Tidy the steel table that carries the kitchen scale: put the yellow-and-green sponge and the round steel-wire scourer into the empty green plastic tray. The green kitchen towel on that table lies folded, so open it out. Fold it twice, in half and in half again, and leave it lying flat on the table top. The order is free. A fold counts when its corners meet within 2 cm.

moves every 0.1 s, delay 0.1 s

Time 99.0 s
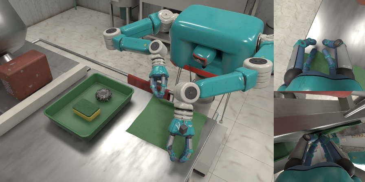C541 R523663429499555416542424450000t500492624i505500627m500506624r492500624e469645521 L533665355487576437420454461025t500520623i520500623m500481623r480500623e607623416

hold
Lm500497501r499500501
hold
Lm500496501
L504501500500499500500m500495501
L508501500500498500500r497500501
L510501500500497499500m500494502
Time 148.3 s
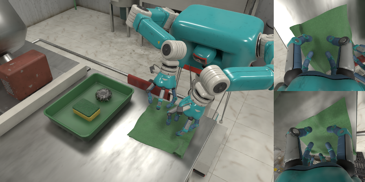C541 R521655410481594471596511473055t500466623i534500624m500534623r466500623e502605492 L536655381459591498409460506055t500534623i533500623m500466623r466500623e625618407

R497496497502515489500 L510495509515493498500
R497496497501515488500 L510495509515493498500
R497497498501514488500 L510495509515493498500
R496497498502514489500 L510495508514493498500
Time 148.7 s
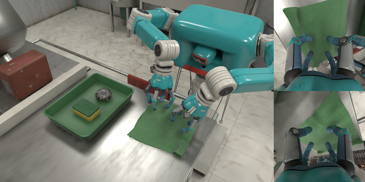C541 R520654409492597477588495453055t500466623i534500624m500534623r466500623e503607490 L540653385461591514408463488054t500534623i533500623m500466623r466500623e625618407

R497496497502514489500 L508495507511495499500
R497496497502515488500 L506496505507497499500
R496497497502515488500 L503497503504498499500
R496497498502514488500
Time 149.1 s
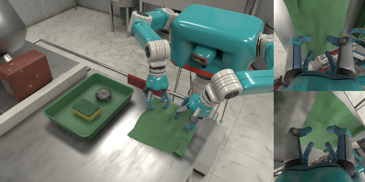C541 R519653407505598480574483435055t500466623i534500624m500534623r466500623e504610489 L543652388462589524408467476054t500534623i533500623m500466623r466500623e627619406

R497496498502514489500 L500499501
R497496498502514489500
R497496497502514488500
R496497497501514488500
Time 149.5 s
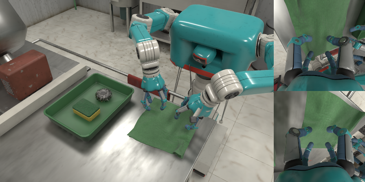C541 R517652406518597481555474420055t500466623i534500624m500534623r466500623e504613488 L543652388462589525409468476054t500534623i533500623m500466623r466500623e627619406

R497497498501515489500
R497496498502515489500
R497496498502514488500e499502499
R497497498502513489500
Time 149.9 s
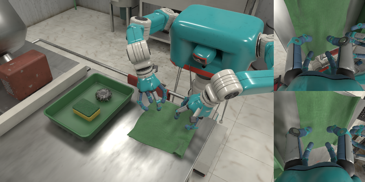C541 R516651405530593478531469410055t500466623i534500624m500534623r466500623e503615488 L543652388462589525409468476054t500534623i533500623m500466623r466500623e627619406

R497496499501511491500
R498497499501508493500
R499498500
R501499500500501499500
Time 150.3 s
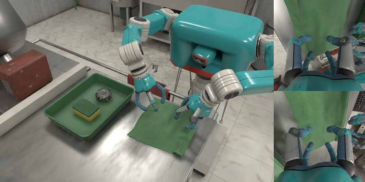C541 R515650404538589475513468406055t500466623i534500624m500534623r466500623e502616488 L543652388462589525409468476054t500534623i533500623m500466623r466500623e627619406

R501498501
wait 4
L500499501
hold
hold
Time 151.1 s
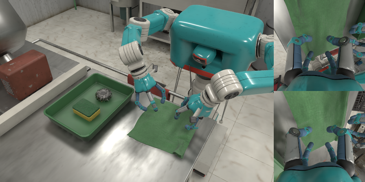C541 R515650404538589475513468406055t500466623i534500624m500534623r466500623e502616488 L543652388462589525409468476054t500534623i533500623m500466623r466500623e627619406

hold
R499509499500499500500 L501500511500499500500
R498520498500498500500 L501501523500498500500
R498524498500498500500 L502503532500496500500e519498494
R499521498500498500500 L502504536500495500500e519494496
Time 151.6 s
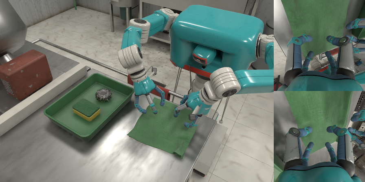C541 R515655403538589475515468406055t500466623i534500624m500534623r466500623e502619487 L543653392462589524409468474054t500534623i533500623m500466623r466500623e629619405

R500517499 L503505535500496501500e515496496
R500514501 L503507529500497500500e512502497
R500506501 L502509519500498500500e508503498
L502515512
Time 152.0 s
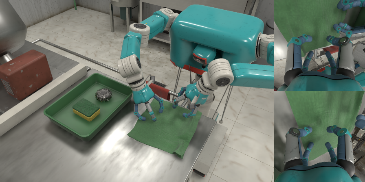C541 R514663402539589476516468407055t500466623i534500624m500534623r466500623e502623487 L544656406460589521411467469054t500534623i533500623m500466623r466500623e636618403

L501516506
Rt500498501 L502515504
Rr498500501 L501508502
L501502500
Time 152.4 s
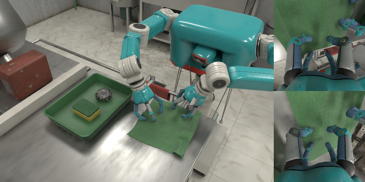C541 R514663402539589476516468407053t500468623i534500624m500534623r468500623e502623487 L544663410460589521411468468054t500534623i533500623m500466623r466500623e638621403

Rt500497501r497500501
hold
Rt500496501 L501499500
Rr496500501 L506500497
L511500494
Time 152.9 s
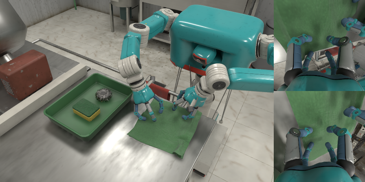C541 R514663402539589476516468407053t500468623i534500624m500534623r468500623e502623487 L545664410460589521411468468054t500534623i533500623m500466623r466500623e638621403

L514500493
Rt500495501r496500501 L513500493
L513500493
Rr495500501 L513499493
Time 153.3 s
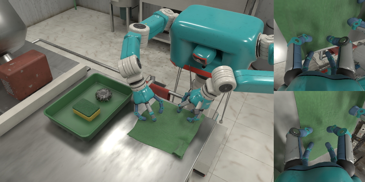C541 R514663402539589476516468407053t500467623i534500624m500534623r467500623e502623487 L550664407460589521411468468053t500534623i533500623m500467623r466500623e643622402

L513499493
L513499493m500498500
L513499493m500497500
Rt500495501 L512498493
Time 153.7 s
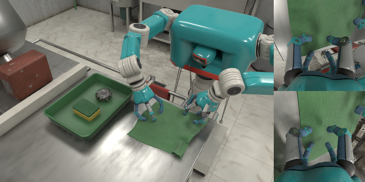C541 R514663402539589476516468407054t500467623i534500624m500534623r467500623e502623487 L555664404460589521411468468052t500534623i533500623m500468623r466500623e648622401

L509491491
Rt500495502r495500502 L504483490
L495479486m500500501
L486482483m500501500
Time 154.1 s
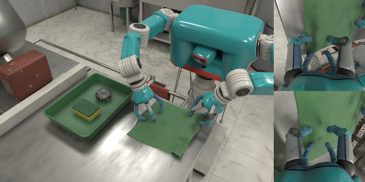C541 R514663402539589476516468407054t500467623i534500624m500534623r467500623e502623487 L559661400460589521411468468055t500534623i533500623m500465623r466500623e651621401

R500503500t500495501 L476488480m500501500
L470495480
L472499483
L479499487
